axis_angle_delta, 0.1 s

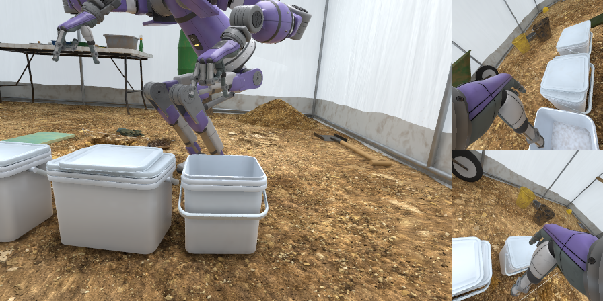R 567 78 507, -1 1 -100, 100 0 -1, 66, tips 15 -8 124, 16 102 125, 6 44 75, -10 40 66. L 352 446 431, 0 -1 -100, -100 0 0, 70, tips 15 11 123, 16 -104 124, 7 -44 75, -10 -40 66. Camera 824 1019 469, -66 -70 -25, -74 68 5

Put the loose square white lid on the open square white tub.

right position: -0.2 0.3 -2.5; rotation: 0.84 0.52 0.14 3.6; gripper: 5.9; thumb: 0.0 0.7 0.1; index: 0.0 -0.7 0.1; middle: 0.0 0.0 0.1; ring: 0.0 0.0 -0.1
left position: 2.1 -0.6 -1.7; rotation: -1.00 -0.04 0.00 2.2; gripper: 6.8; thumb: 0.0 -0.1 0.0; index: -0.1 0.0 0.0; middle: 0.0 0.0 0.1; ring: 0.0 0.0 0.0
